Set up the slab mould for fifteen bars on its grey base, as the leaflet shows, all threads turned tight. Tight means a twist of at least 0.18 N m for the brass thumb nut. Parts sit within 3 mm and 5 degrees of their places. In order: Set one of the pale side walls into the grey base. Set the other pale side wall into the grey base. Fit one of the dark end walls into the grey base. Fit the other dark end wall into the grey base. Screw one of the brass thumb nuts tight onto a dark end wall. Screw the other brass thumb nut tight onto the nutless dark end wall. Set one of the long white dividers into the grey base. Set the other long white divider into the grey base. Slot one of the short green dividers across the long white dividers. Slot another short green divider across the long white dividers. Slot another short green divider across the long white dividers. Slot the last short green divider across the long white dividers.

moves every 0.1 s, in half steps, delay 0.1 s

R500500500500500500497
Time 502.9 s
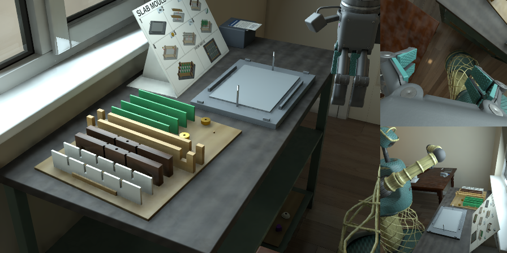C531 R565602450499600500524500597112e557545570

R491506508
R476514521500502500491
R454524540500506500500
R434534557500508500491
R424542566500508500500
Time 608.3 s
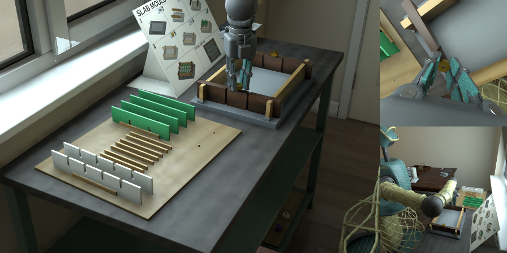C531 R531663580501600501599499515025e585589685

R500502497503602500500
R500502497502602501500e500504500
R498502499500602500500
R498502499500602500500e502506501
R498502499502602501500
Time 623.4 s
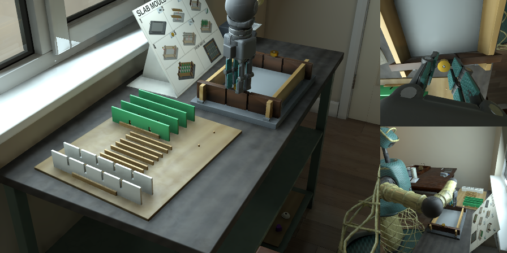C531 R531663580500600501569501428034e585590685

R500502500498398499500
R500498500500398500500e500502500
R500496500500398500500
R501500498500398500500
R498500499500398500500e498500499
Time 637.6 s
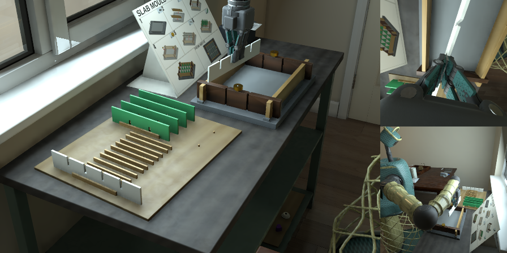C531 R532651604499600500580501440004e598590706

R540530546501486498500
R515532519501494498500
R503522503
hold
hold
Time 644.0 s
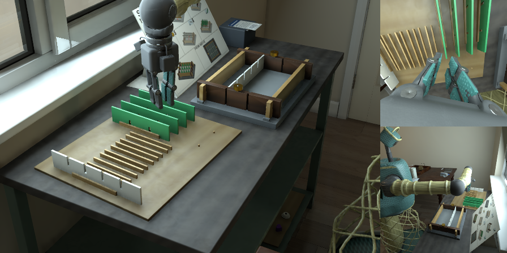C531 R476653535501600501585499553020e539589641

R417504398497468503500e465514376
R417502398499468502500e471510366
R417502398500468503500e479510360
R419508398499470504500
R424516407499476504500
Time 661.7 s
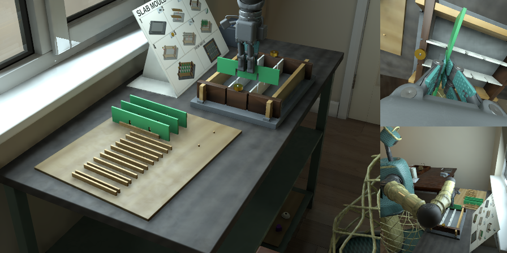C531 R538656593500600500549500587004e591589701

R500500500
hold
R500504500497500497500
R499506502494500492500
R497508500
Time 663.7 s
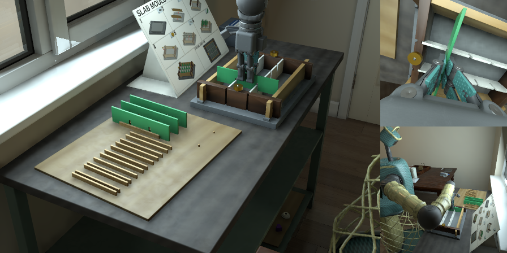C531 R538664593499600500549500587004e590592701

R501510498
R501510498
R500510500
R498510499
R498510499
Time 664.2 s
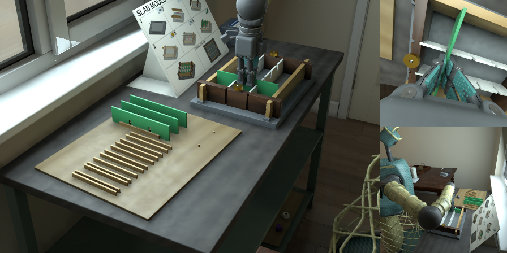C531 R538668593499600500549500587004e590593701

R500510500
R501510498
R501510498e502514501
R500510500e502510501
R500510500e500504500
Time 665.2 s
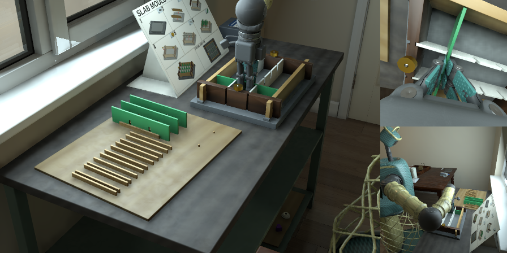C531 R538671593499600500549500587004e590596701

hold
R498500499
R498500499500500500514
hold
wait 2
R501498498
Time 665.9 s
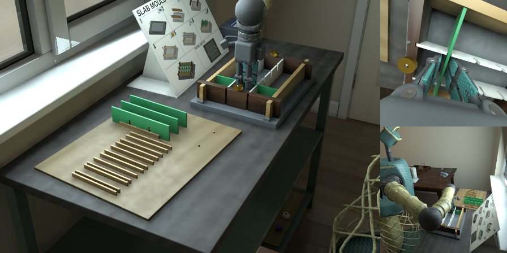C531 R538672593500600500549500587021e590596701

R501480498
R500458500
R490432496
R474412490
R440428477e460474473
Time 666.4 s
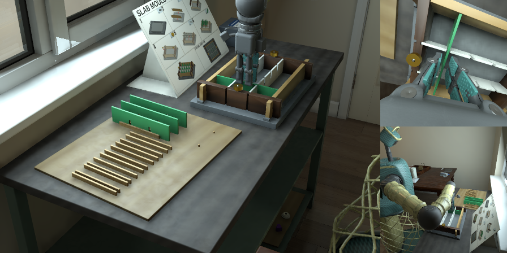C531 R538663593499600500549500587020e590592701

R407462464500502500500
R387490457500504500500
R381498454502504501500
R384502454502504501500e423506433
R384504454
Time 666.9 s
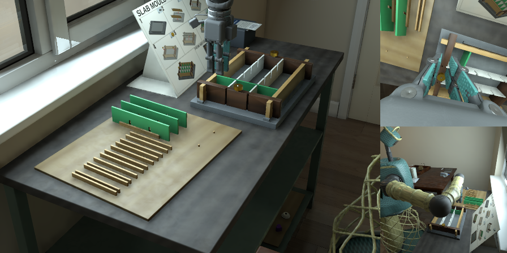C531 R516653585500600500551500586020e573586688

R382508455499502502500
R384510457500504503500
R397518460e443512429
R411530465e453522438
R438536477
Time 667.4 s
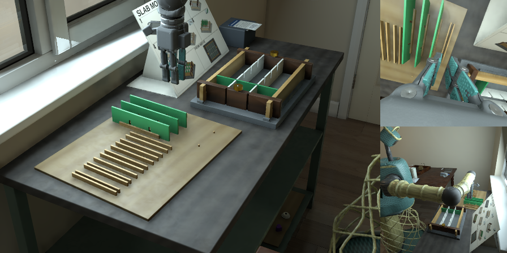C531 R482654572500600501554500584020e555588668

R464530487
R485520492
hold
hold
R500500500
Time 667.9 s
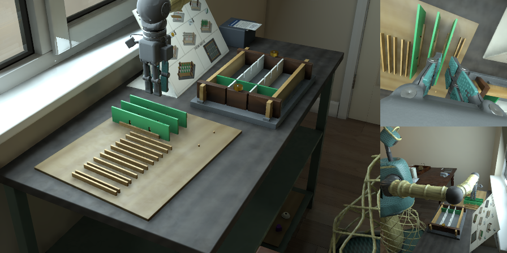C531 R472661569499600501554500584020e550591661

R500502500
R500516500500502500500
R500534500
R498552499
R498560499498500499500
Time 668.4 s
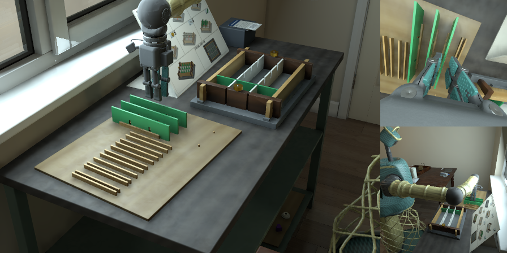C531 R472665569499600501554500584020e549593661

R500554500
R500536500
R501518498
hold
hold
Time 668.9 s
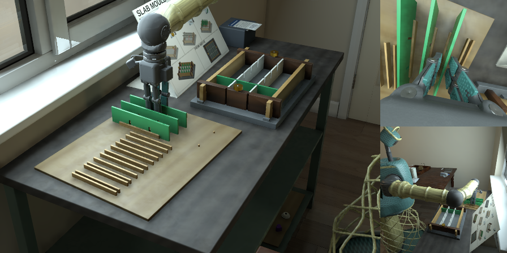C531 R472677569500600500555500584020e549598660

R500498500500500500480
hold
hold
R501500498
hold
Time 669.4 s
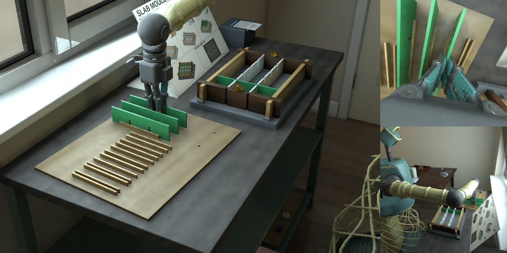C531 R472676569500600500555500584004e549598660

hold
R500476500e503494505
R500448500e503484505
R502414501
R507394504
R542408518
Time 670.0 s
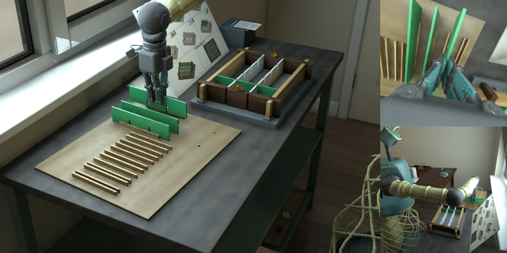C531 R472666569499600500554501584004e550594661

R576430537500498500500
R601462551e564488582
R614488558500498497500e572502587
R619502559500496497500e578502584
R619500559500496497500e582498580
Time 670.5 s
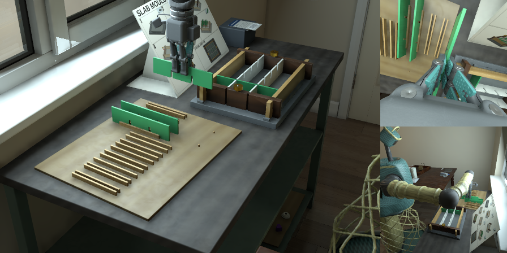C531 R493650579498600500553501585004e563586678

R619502559e586506578
R619500559501498496500e588502572
R619502559501496496500e594504569
R617502557e599506566
R608506552500498497500e597510559
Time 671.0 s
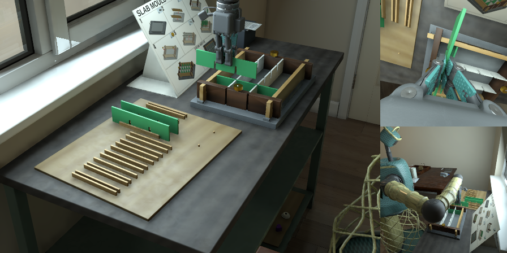C531 R522650594499600500551501586004e588587699

R594514545
R559526527501498498500
R525534511
R506524502
hold
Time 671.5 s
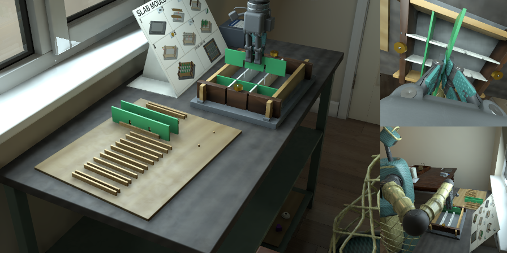C531 R545655605499600500549500587004e606590709

hold
hold
R500500497498500499500
R498502499497500495500
R497504500495500490500
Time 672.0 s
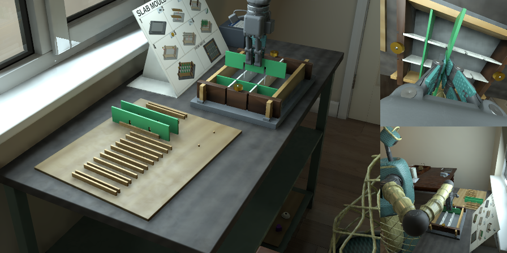C531 R545656605500600499549500587004e606590709

R498508499495500493500
R500510500
R500508500
R500506500
R497504500502500501500
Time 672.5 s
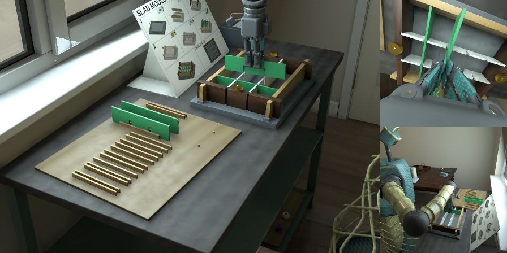C531 R545658606504600497549501587004e606591709

R500506500503500505500
R503508497505500507500
R504508495505500507500
R503508497
R501510498
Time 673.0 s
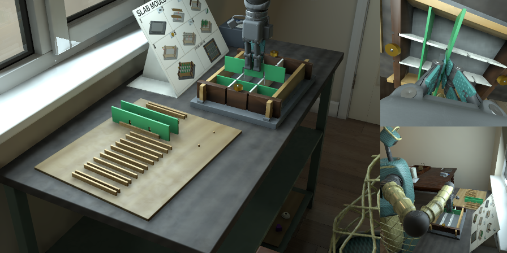C531 R545660605500600500549500587004e605591709

R500510500
R500510500
R501510498
R501510498
R501510498
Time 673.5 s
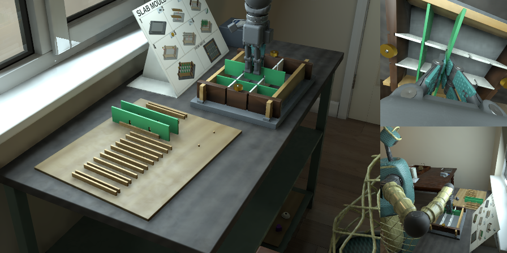C531 R545664605500600500549500587004e605592709

R500510500
R500510500
R501510498
R501512498
R500512500
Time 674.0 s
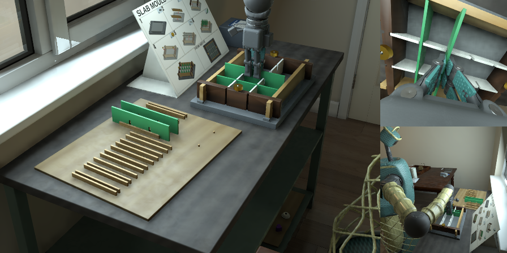C531 R545667606500600500549500587004e605593709

R500510500
R500510497
R500510497e498510499
R500510500e503510503
R500510500e503510503
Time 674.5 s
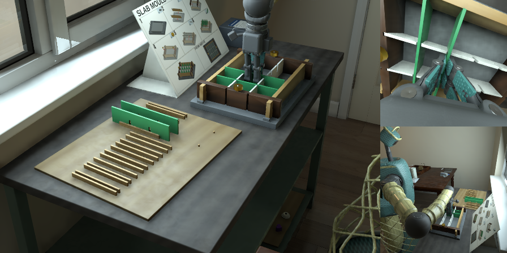C531 R545670605500600500549500587004e605595709

R501510498e498506499
R501506498
R500500500
hold
hold
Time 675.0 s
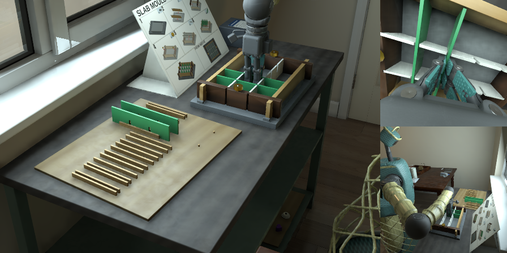C531 R545672606500600500549500587004e605596709

hold
R500500497
hold
R501500498500500500514
hold
hold
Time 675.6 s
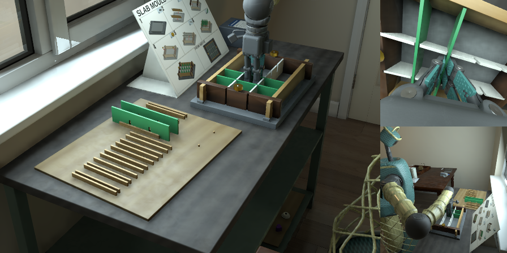C531 R545672605500600500549500587015e605596709

hold
R498496499
R498478499
R498456499
R492430493
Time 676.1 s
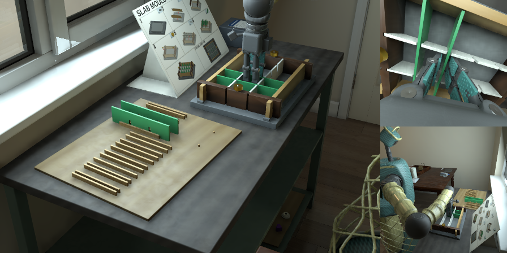C531 R545668605500600500549500587020e605595709

R479416487e482474490
R447434470500502500500e450478475
R417462452e415484452
R400484442501502498500e400488442
R398498437e401494434
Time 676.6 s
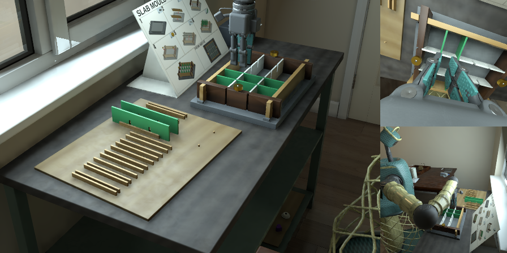C531 R531653598500600500550500586020e595588703

R398502437499504502500e409496434
R398504440e416500432
R397502442500502503500e420502430
R397504439502502501500
R397504439
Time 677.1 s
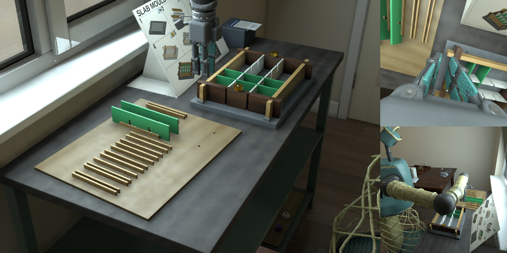C531 R503653581501600500552500585020e570588685

R398506440500502503500
R400506442e438510422
R403510444500502503500
R415522452
R429528459500502503500
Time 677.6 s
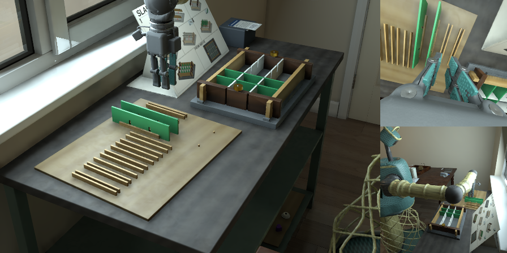C531 R476655565501600500554499584020e551589662

R453530472
R473528485
R488518495
hold
hold
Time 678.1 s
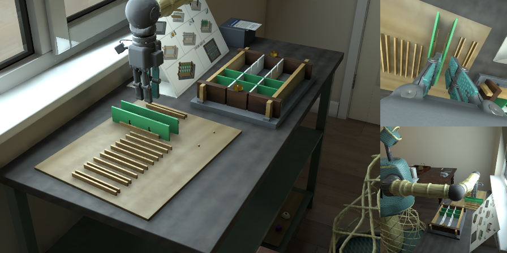C531 R466661560500600500554500584020e544592651

hold
R500518500
R500538500
R500556500
R500560500e500534497
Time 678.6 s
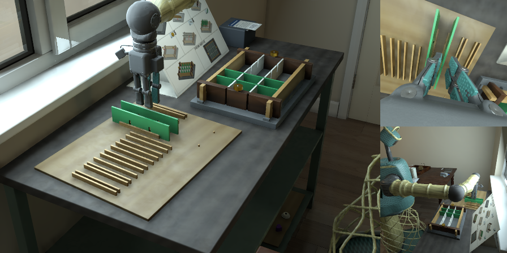C531 R467665560500600500554500584020e544593651

R503550500e500532500
R500534500
R500516500
hold
R501500498500500503480
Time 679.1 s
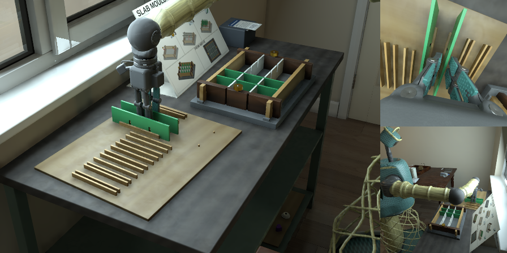C531 R466676560500600500554500584020e544600651

hold
R500500500500500500500
hold
hold
hold
R500476500
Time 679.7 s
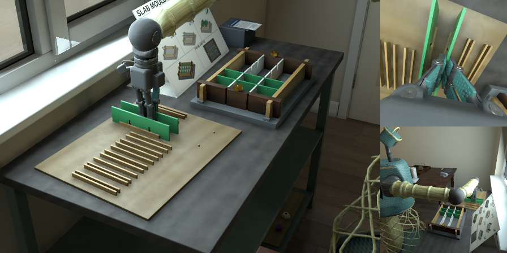C531 R466676560499600500554500584004e544600651

R500450500
R502420501
R507402504
R531406519e518460531
R559424539
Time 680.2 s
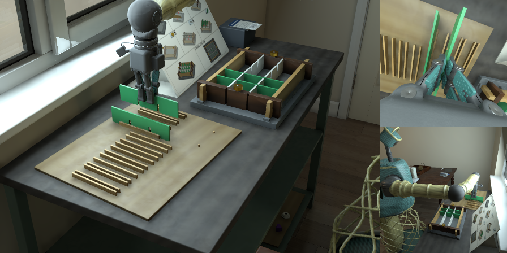C531 R467661561499600500554501584004e545591653

R585458558500498500500
R599486566
R604500570500498497500
R605502571e574504586
R607502569500498497500e579510585
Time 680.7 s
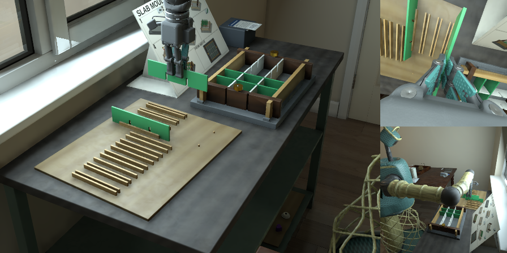C531 R489650575497600500553501585004e560586674

R607500569500496497500
R605500571
R605502571503498497500
R604502570e595506567
R605502568500498497500e604512564
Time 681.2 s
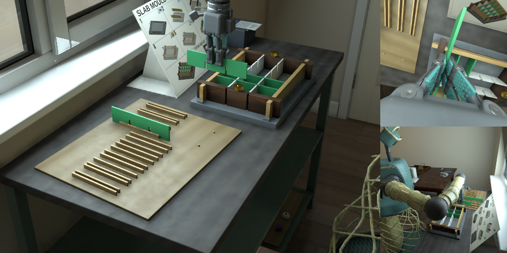C531 R518650595498600500551501586004e584586696

R605500568e613512565
R602500568501498498500
R593508560501498498500
R578518550
R549526532
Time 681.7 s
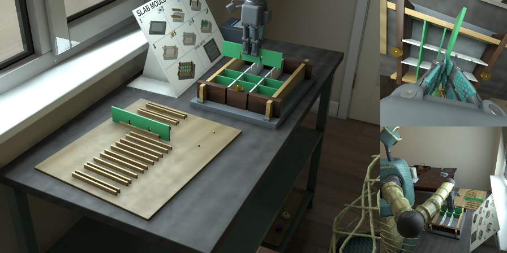C531 R543650612498600500550501587004e614589713

R521530513
R504520501
hold
hold
hold
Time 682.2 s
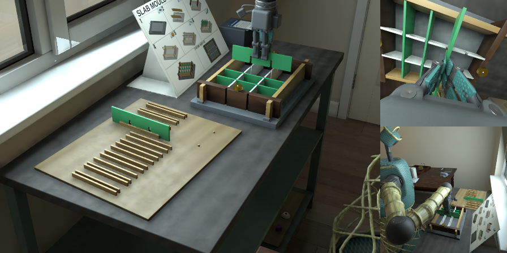C531 R552656617499600500550500587004e622591715

hold
R498504499497498495500
R498506499492498491500
R497508500
R500510500
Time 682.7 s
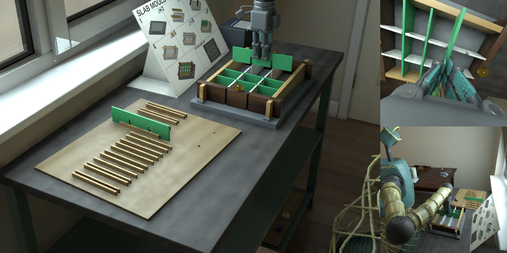C531 R552657617501600499549501587004e622591715

R500508500500500500500
R498504499
R497504500502500501500
R500506500503500505500
R504508498505500507500
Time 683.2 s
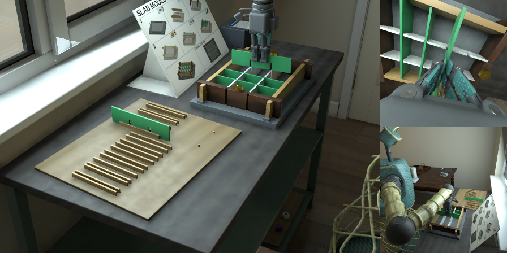C531 R551659618503600497549501587004e622591715

R505508497505500507500
R503510497
R500510497
R500510500
R500510500
